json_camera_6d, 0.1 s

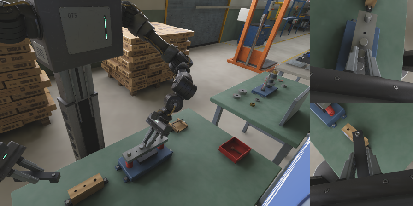R -377 231 545, 66 60 45, 6 56 -83, 24. L -34 174 744, -53 84 10, -62 -47 63, 16. Base. Camera 670, 6 -83 -55
{"right": {"position": [-0.377, 0.231, 0.545], "rotation": [0.749, -0.574, -0.329, 0.062, 0.557, -0.828], "gripper": 0.024}, "left": {"position": [-0.034, 0.174, 0.744], "rotation": [-0.579, -0.272, -0.768, -0.619, -0.467, 0.632], "gripper": 0.016}, "base": [0.000, 0.000, 0.000]}

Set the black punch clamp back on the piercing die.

{"right": {"position": [-0.377, 0.231, 0.545], "rotation": [0.749, -0.575, -0.330, 0.062, 0.557, -0.828], "gripper": 0.000}, "left": {"position": [-0.034, 0.175, 0.744], "rotation": [-0.583, -0.264, -0.768, -0.619, -0.468, 0.631], "gripper": 0.030}, "base": [0.000, 0.000, 0.000]}
